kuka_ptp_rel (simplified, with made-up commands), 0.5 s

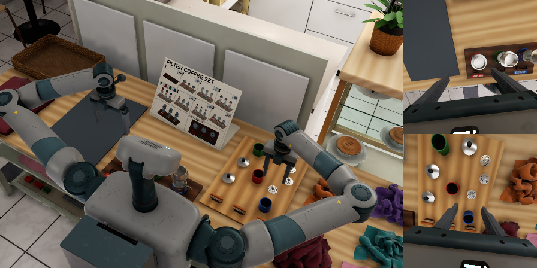R joints 93 45 -93 108 -88 89 -118, 583 -242 134, -1 -1 -100, 0 -100 1, 70. L joints 109 78 -92 127 103 -101 51, 424 418 235, 0 0 -100, 0 -100 0, 128. Torso joints 650. Base. Camera -406 -373 1381, 62 29 -73, 46 -89 3

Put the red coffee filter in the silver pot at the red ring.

R: PTP_REL {A1 -3.24, A2 -9.49, A3 -1.63, A4 -8.47, A5 -2.60, A6 -3.22, A7 1.21}
L: PTP_REL {A1 0.28, A2 -0.06, A3 0.17, A4 0.02, A5 0.30, A6 -0.29, A7 0.14}
SET_torso({t1 -2.3})
